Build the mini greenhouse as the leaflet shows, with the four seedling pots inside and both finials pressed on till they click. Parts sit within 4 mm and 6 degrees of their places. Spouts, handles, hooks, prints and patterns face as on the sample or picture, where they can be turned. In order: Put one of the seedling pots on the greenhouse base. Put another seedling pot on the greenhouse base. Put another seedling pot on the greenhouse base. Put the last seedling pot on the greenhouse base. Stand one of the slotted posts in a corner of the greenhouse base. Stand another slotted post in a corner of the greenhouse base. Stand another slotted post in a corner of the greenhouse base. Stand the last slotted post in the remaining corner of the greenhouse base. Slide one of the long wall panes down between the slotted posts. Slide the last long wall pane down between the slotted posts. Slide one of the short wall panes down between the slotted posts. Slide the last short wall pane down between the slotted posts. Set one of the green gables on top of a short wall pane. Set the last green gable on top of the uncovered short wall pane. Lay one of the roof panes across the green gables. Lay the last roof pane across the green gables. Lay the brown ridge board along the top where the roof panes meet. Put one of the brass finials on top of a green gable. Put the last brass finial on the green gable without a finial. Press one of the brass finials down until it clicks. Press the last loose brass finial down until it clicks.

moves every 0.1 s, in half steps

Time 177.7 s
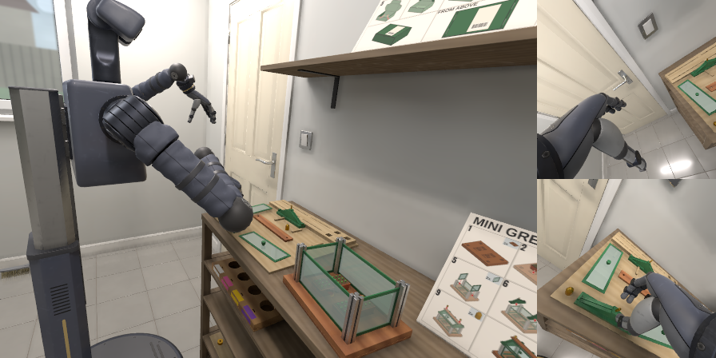C515 R474599501503600501585497553028t515525624i523568625m506568625r490540566l478539559e488575419 L431526567500600500420500439096t515512623i521394624m504394625r487393622l472396602e344510583

R500516500501498498500
R500532500
R501540498
R501540498
R500536500
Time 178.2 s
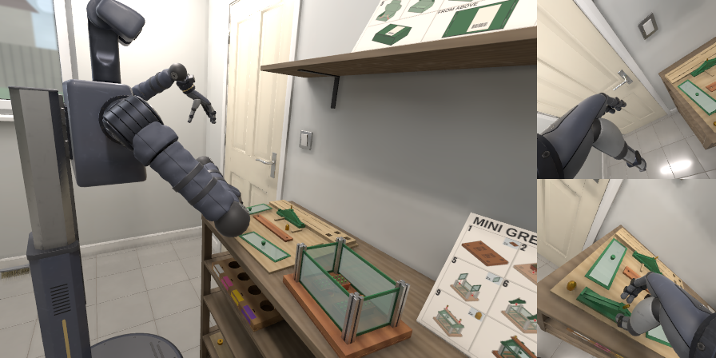C515 R474607501503600502584496554028t515525624i523568625m506568625r490540566l478539559e486577415 L431526567500600500420500439096t515512623i521394624m504394625r487393622l472396602e344510583

R498530499
R498516499
R500506500
hold
hold
Rt500503501i501497501m500496500
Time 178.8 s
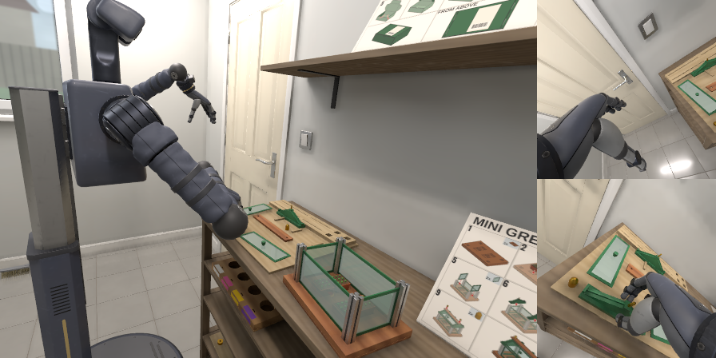C515 R474611501503600502584496554028t515525624i523568625m506568625r490540566l478539559e485578414 L431526567500600500420500439096t515512623i521394624m504394625r487393622l472396602e344510583

Rt500504501m500495500
Rt500504500i500496500m500495500
Rt500506500i500493500m500495500
Rt500506500i500493500m500495500
Rt500505500i500494500m500495500
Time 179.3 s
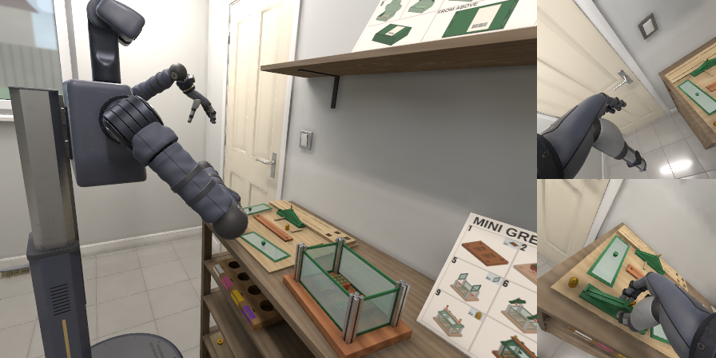C515 R474611501503600502584496554016t515531625i524562626m506562626r490540566l478539559e485578414 L431526567500600500420500439096t515512623i521394624m504394625r487393622l472396602e344510583

Rt500501500i500495500
Rt500507497i499496498m500497498
Rt501515495i498494497m500495497r500500497l501500498
Rt502520493i498492497m500493496
Rl501501497
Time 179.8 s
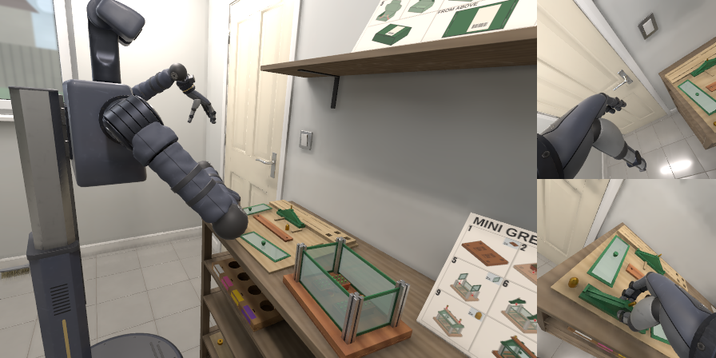C515 R474611501503600502584496554011t515533624i523559625m507560625r490540564l479539558e485578414 L431526567500600500420500439096t515512623i521394624m504394625r487393622l472396602e344510583

Ri499491497r500500497l501500497
hold
Rr500500497l500500498
Rt502517494r500500497l500500498
R501496498
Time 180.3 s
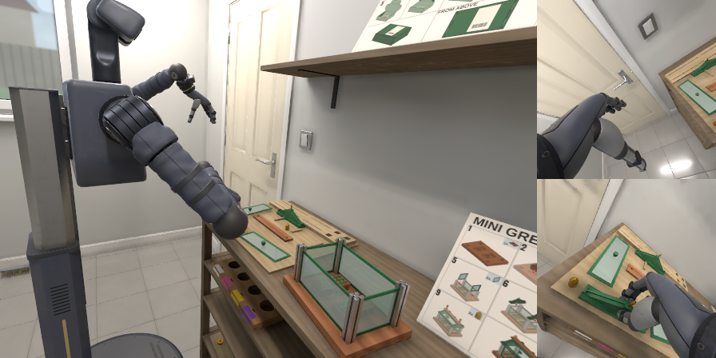C515 R474611501503600502584496554011t515533624i524559625m507560625r490540560l479539554e485578414 L431526567500600500420500439096t515512623i521394624m504394625r487393622l472396602e344510583

R502482495r500501497l500501498
R510468487500504500500
R526458466500514500500e517482481
R541452444500522500500r499501499l500501499e523476464
R549450430500526500500e520476452
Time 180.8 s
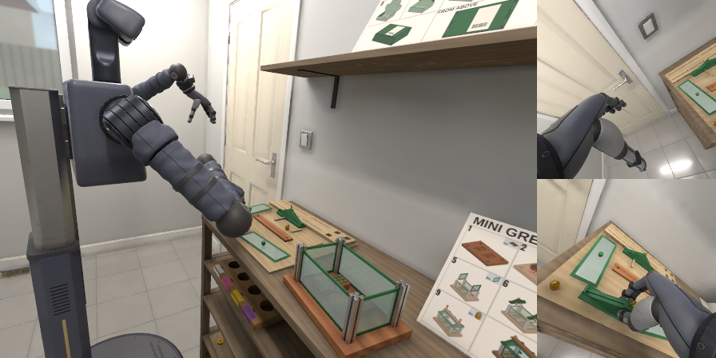C515 R479602494503600502589496545011t515533624i524559625m507560625r490541557l479541552e488575410 L431526567500600500420500439096t515512623i521394624m504394625r487393622l472396602e344510583

R554452424500528500500e516476446
R558454421500530500500m499492496r500501499l500501499e516472441
R558454421500530500500e514468440
R557456423498530499500e511466441
R558458421498530499500e508464440
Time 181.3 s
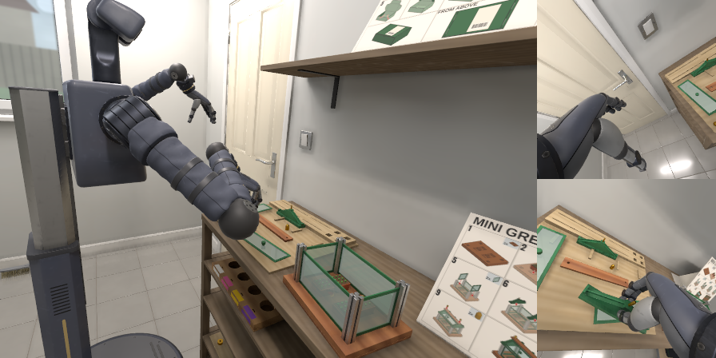C515 R493591475504600501598496522011t515533624i524559625m507560625r490542556l478542551e492567393 L431526567500600500420500439096t515512623i521394624m504394625r487393622l472396602e344510583

R559460419500530500500e503460435
R560462417500532500500e501458435
R560466417500532500500e496456432
R561468418498532499500e493454433
R561470418498532499500e491448439
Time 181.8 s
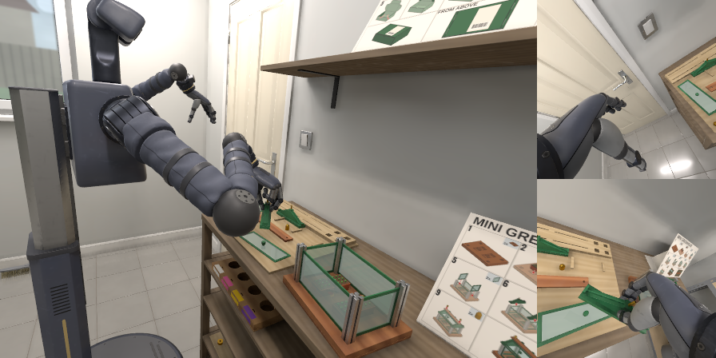C515 R512580450504600500599496489011t515533624i524559625m507560625r490542556l478542551e491555375 L431526567500600500420500439096t515512623i521394624m504394625r487393622l472396602e344510583

R560474417500532500500
R562478416500532500500
R563480414498532499500
R563482414498532499500
R563484414500532500500
